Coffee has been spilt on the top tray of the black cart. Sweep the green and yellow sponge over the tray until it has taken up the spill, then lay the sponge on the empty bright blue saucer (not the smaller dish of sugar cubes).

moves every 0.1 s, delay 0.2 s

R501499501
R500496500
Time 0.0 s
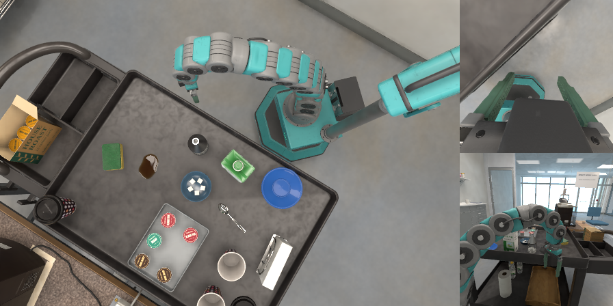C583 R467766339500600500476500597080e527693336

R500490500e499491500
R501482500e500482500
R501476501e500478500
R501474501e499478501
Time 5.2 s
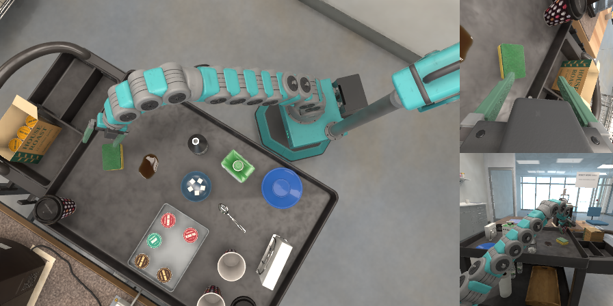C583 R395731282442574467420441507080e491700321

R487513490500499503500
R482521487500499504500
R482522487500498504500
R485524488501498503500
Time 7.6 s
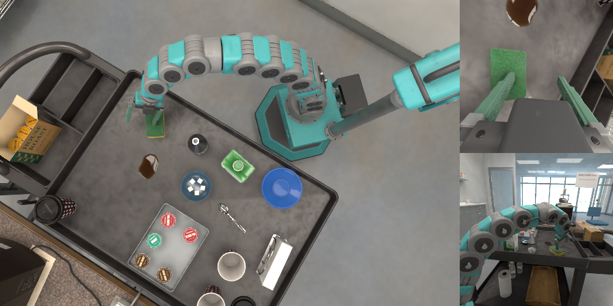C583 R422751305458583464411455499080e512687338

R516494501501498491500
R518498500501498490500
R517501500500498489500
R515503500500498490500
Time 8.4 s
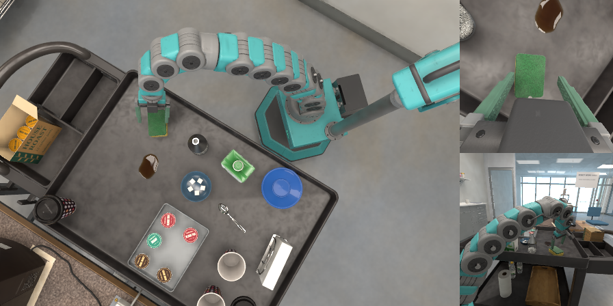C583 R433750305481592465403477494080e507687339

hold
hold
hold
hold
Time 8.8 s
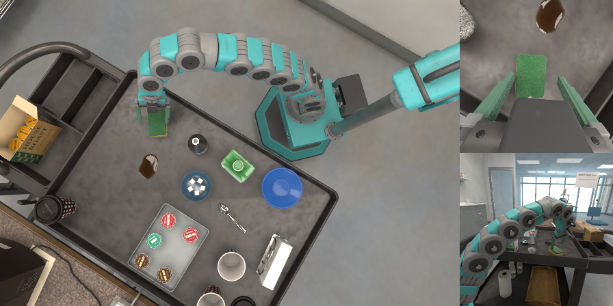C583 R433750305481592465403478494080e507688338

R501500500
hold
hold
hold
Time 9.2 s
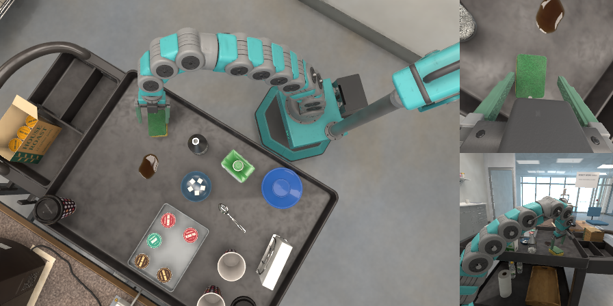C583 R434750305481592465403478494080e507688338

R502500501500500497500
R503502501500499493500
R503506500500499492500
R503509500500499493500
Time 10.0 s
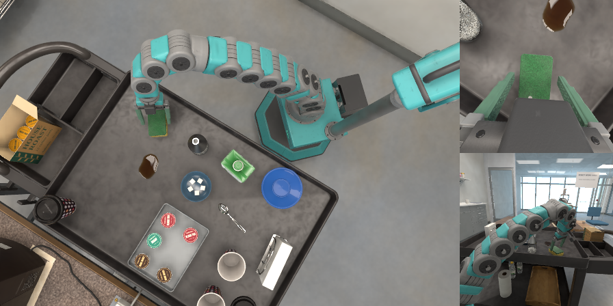C583 R435755304493593465401490493080e500692338

R500507500
R501502501
hold
hold
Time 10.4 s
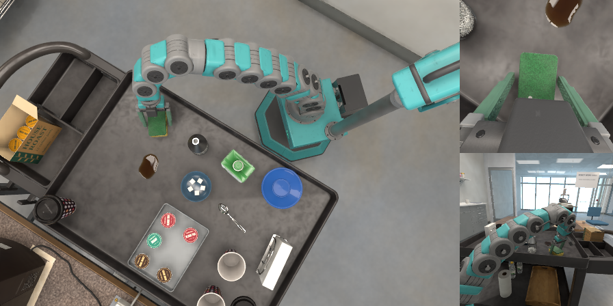C583 R435760304494593465401491493080e499694338

R500499500500500500471
hold
hold
hold
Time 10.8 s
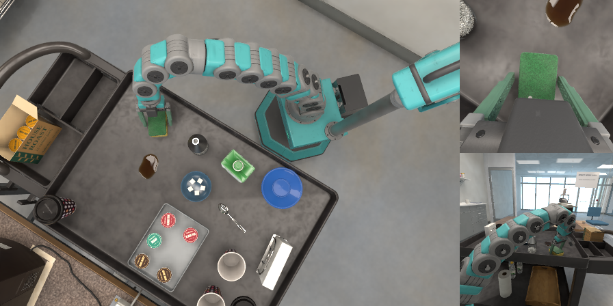C583 R435761304494593465401491493080e499694338

hold
R501499501
hold
hold
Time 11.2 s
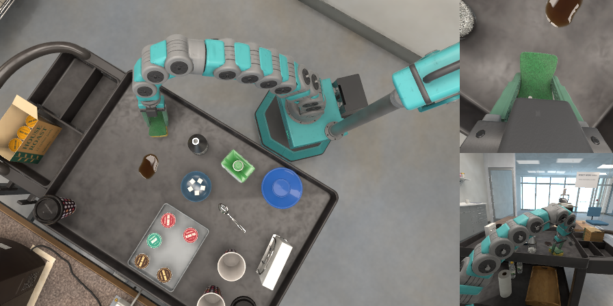C583 R435760304494593465401491493053e499694338

R500499499500501500500
R498500492500503500500
R495501483500506500500
R492501474500510500500
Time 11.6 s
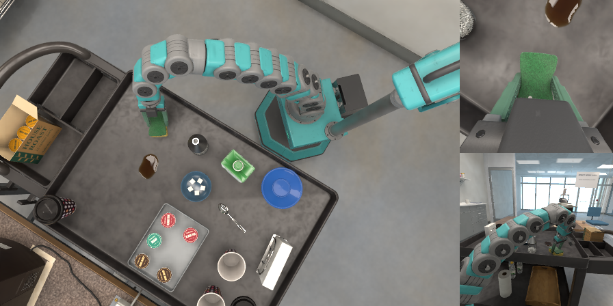C583 R435760304494593465401491494053e499694338

R490500468500513500500
R491500466500513501500
R493500467500513501500
R496500469499512500500
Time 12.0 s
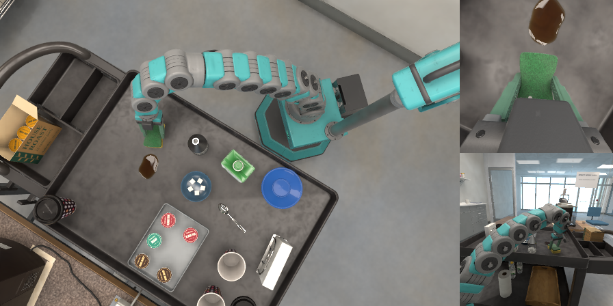C583 R431761292489594467401492510053e498695330

R497500470499511500500
R499500471500507501500
R501500470500503501500
R503500469
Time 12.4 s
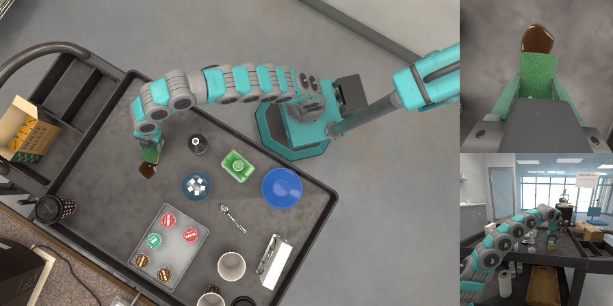C583 R429761280484594469403492525053e498696320

R503500469
R503500470
R502499470
R501499470
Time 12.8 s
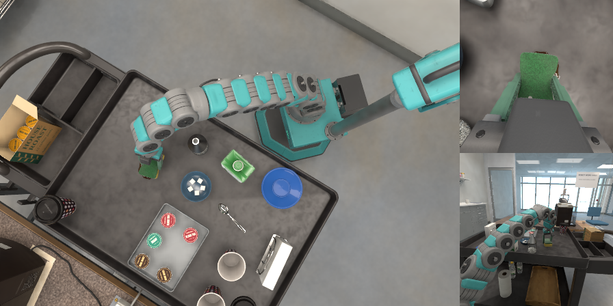C583 R430761265483594470404491528053e498698311

R499500473
R494500479e482522490
R489499487e477526494
R485500499e479523497
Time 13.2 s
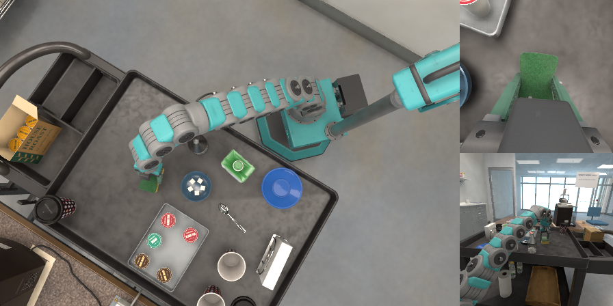C583 R430761252483594470404491528053e495703303

R486499509e484515501
R489501520e493502509
R494500529e502490517
R498498533
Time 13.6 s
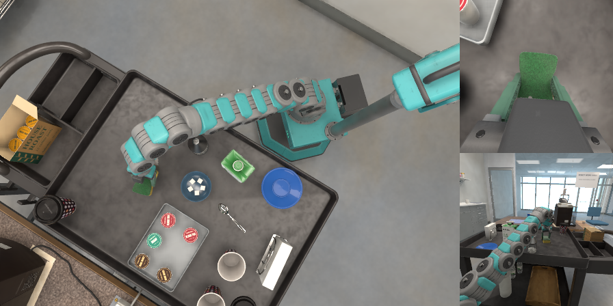C583 R424761252483594469404491528053e487712301

R498499533
R498499532
R499500532
R499499532
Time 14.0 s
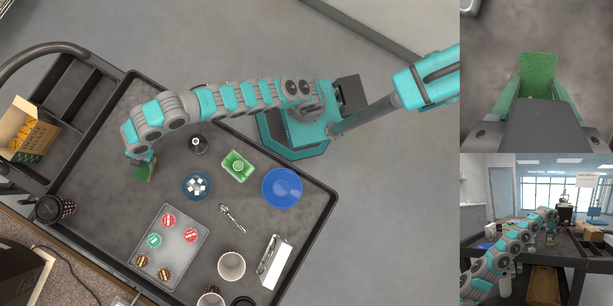C583 R423761266483593469404491528053e489706310

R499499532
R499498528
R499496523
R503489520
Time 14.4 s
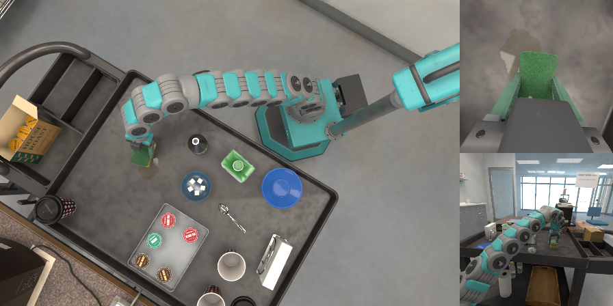C583 R422761279483593469404491528053e491702318

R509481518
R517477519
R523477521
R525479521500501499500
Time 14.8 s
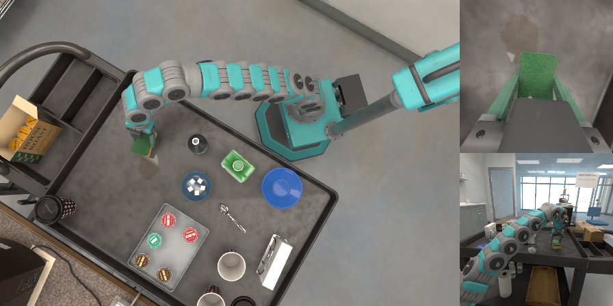C583 R424755287482593469404491528060e494698324

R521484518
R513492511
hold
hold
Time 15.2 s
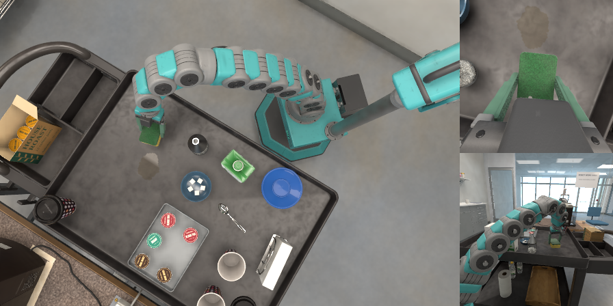C583 R434748295482593469405491528065e504689330

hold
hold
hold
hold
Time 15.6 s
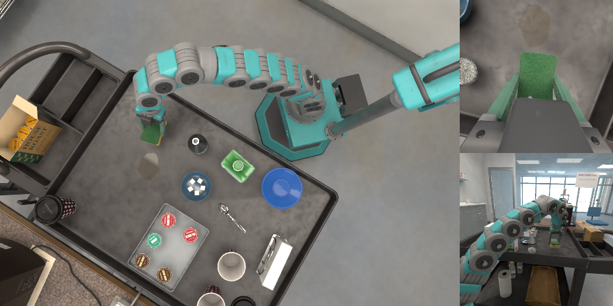C583 R434748295483594469404492528054e505689330

hold
hold
hold
hold
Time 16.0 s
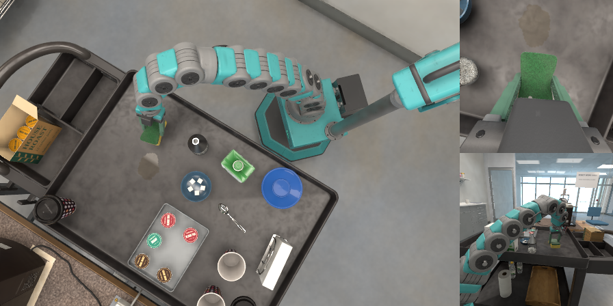C583 R434748295483594469404492528052e505688330

hold
hold
hold
hold
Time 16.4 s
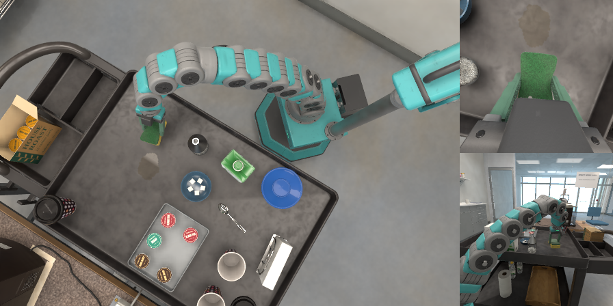C583 R434748295483594469404492528052e505688330

Re498505498
hold
Re497509496
R501502501
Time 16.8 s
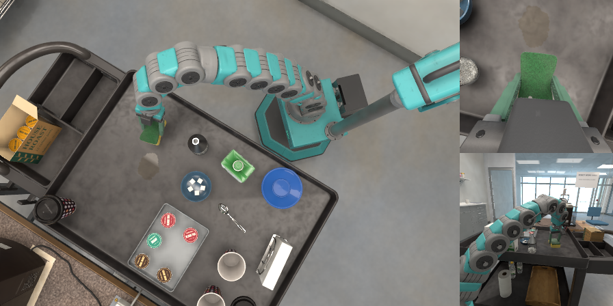C583 R434747295482593469404491528052e505688330

Re498506495
hold
R501499500e498507493
Re498508492
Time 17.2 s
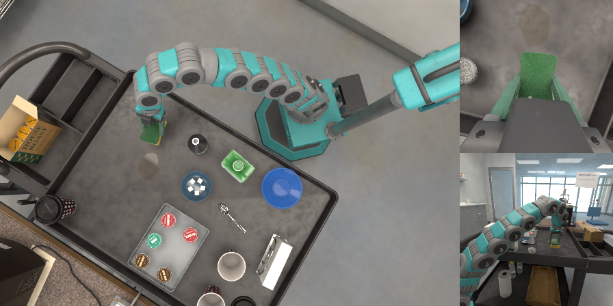C583 R434748296483594469404492528052e504691330

R500500500
R501499502e499506493
R510495507501500500500e507496503
R520491513
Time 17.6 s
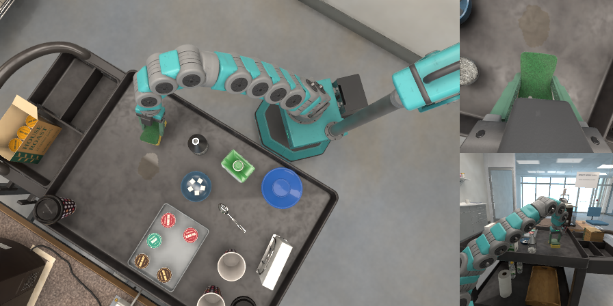C583 R434748296483594469405492529052e504693328

R529486522
R535483524
R541483525500501499500
R545483525500501498500
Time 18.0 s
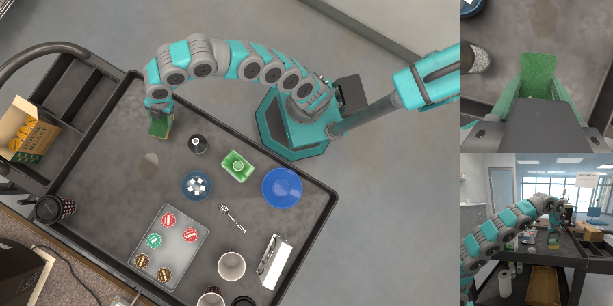C583 R443744302482594470405491529052e512688335

R547483522500501498500
R549484518
R551485512
R553486506500501498500
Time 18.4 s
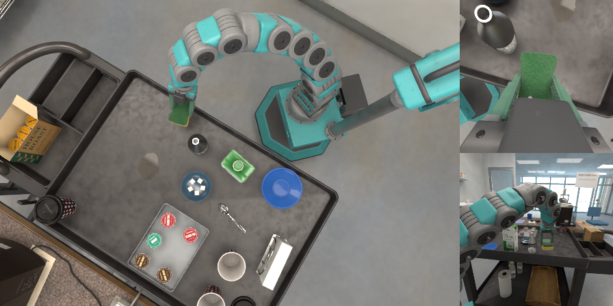C583 R462737312482594471405492530052e529679350

R554486499
R553488493500501498500
R553490487
R551490482500501498500
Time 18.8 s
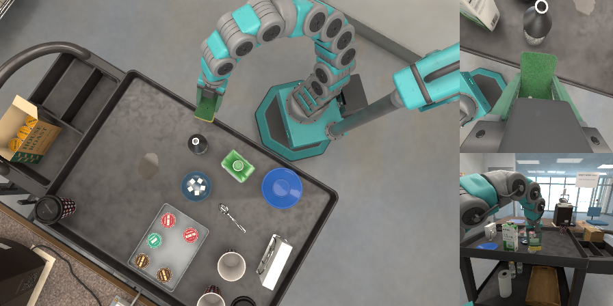C583 R485732313482594471405492532052e549674359

R550492478
R549491476
R548492473500501498500
R547494472
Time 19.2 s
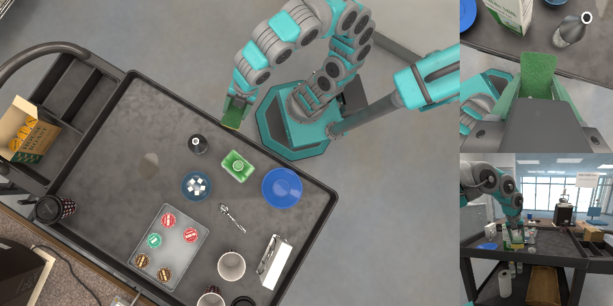C583 R504729306482594472406492533052e567670359

R546494470500501499500
R544494468500501499500
R538496463500502499500e519497482
R532499458499502499500
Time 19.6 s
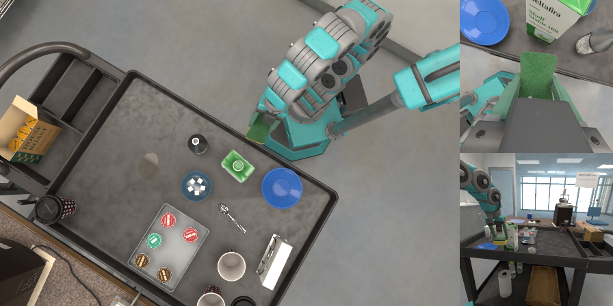C583 R527726293482595473407492535052e583667353

R525502453499502499500
R519505450499502500500
R514510448498502500500
R511514450497502500500e497504469
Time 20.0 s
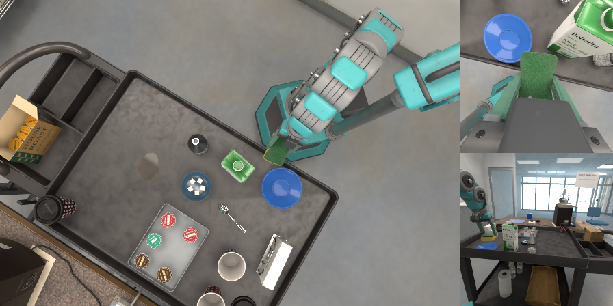C583 R540726274480595475408491539052e591666341

R510520457498502500500e489505478
R510525464498501501500e490506482
R508526474498501501500e493507487
R506523483e493506492
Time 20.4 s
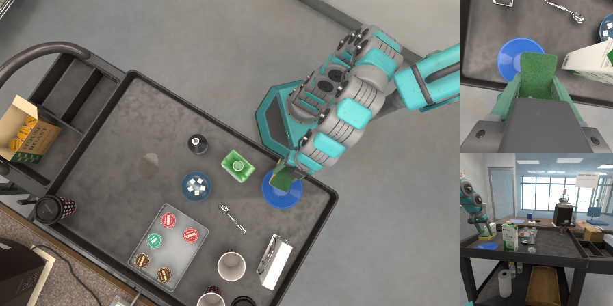C583 R545734254479594474410491542052e590668327

R503513491
hold
hold
hold
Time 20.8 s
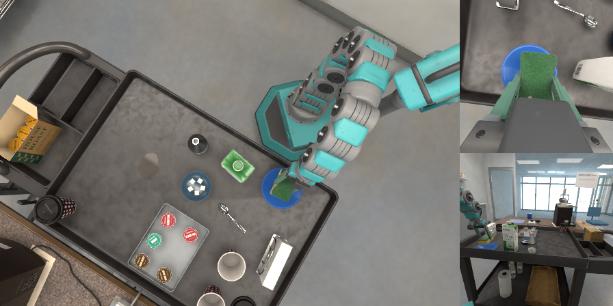C583 R547742248478594473410491543052e588670322

R500500500
hold
R500500500
hold
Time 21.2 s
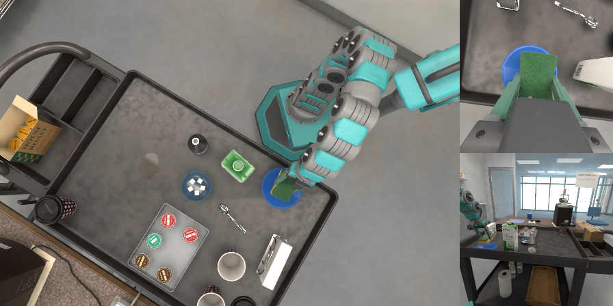C583 R547742248478594473410491543052e588670322

hold
R501511498
R502522496499501500500
R502528497
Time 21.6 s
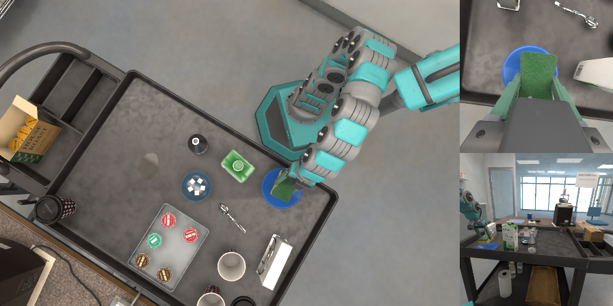C583 R547742248478594473410491543052e588670322

R502527497
R501523498
R500517500
R500508501
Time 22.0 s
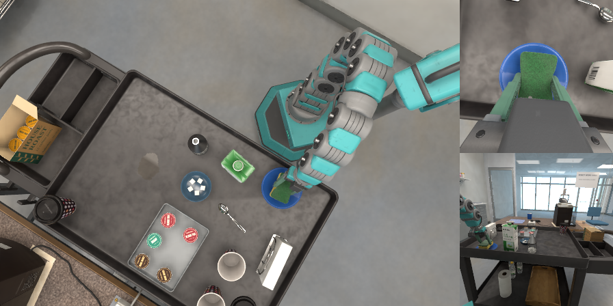C583 R549755246478594473410491544052e589673319

R500502501
hold
hold
R500500501500500500528
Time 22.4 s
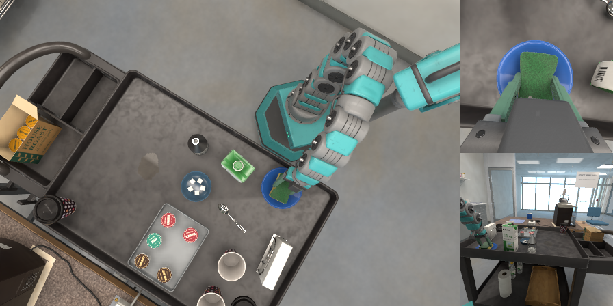C583 R549758245477593472410491544052e589675318

hold
hold
hold
hold
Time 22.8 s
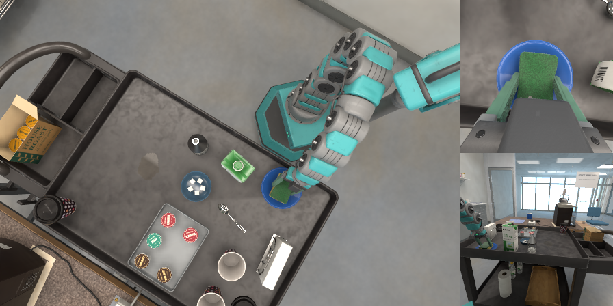C583 R549758245477593472410491544064e589675318

hold
hold
Re493499501
Re488499503
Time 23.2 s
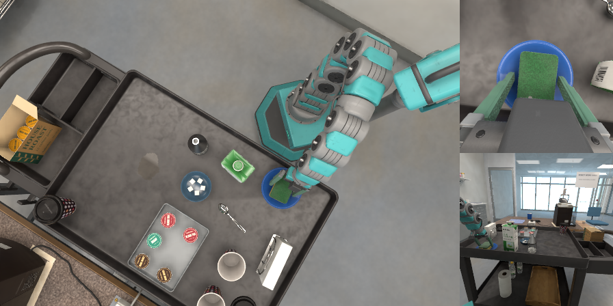C583 R549758246477593472410491544080e589675318

Re488499503
R501493503
R503484507
R505476513
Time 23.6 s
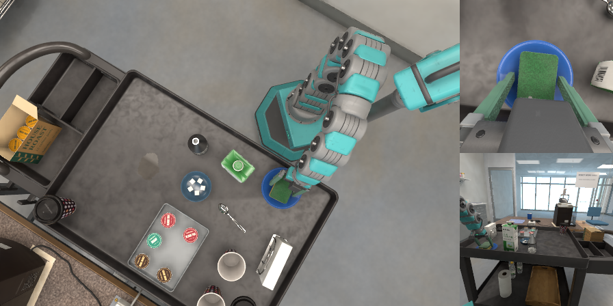C583 R549758246478593472410491544080e585674320

R507471518
R509469522
R510472524
R510476523
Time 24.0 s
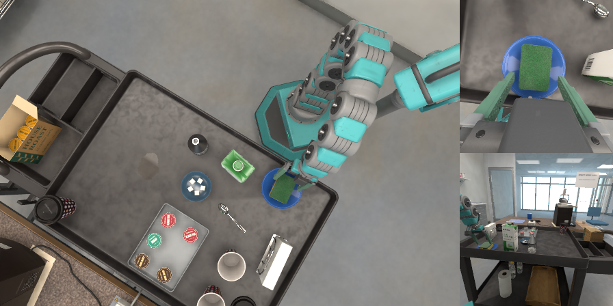C583 R551747252477593472410491544080e587672327

R509481521
R506488514e501498513
R502495507
hold
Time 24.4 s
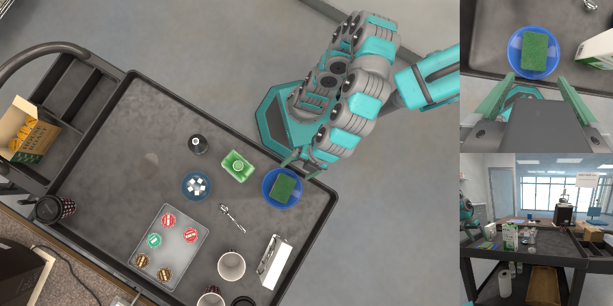C583 R555737261477593472410491544080e591669338

R499500500
hold
hold
hold
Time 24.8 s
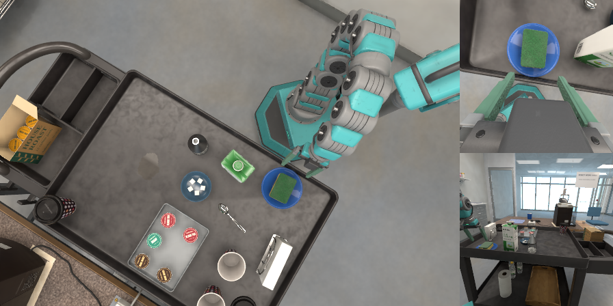C583 R556737262477593472410491544080e590669339

hold
hold
hold
hold
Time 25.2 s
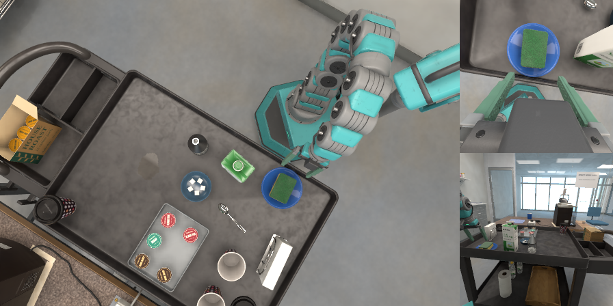C583 R556737262477593472410491544080e590669339

hold
hold
hold
hold
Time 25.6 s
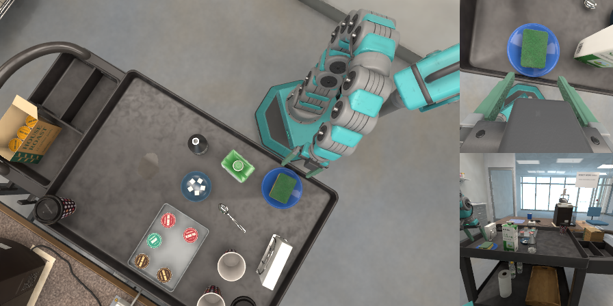C583 R556737262477593472410491544080e590669339

hold
hold
hold
hold
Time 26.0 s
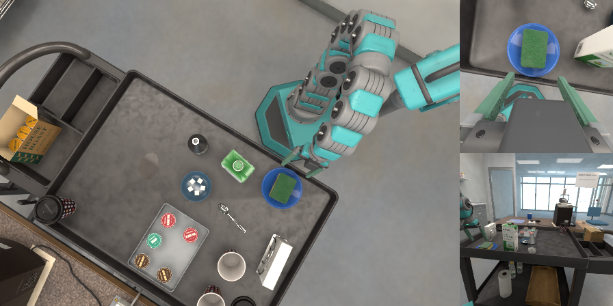C583 R556737262477593472410491544080e590669339

done
